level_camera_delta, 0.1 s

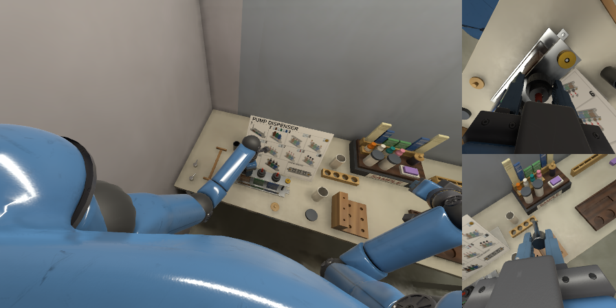R 596 530 201, 48 71 52, 73 0 -68, 23. L 82 814 412, 0 100 0, -22 0 98, 50. Base. Head 18 58. Camera 1753, 0 85 53, 100 0 0

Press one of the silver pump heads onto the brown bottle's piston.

R500500500500500500491 L500500500500495500486 B500500500 E499500
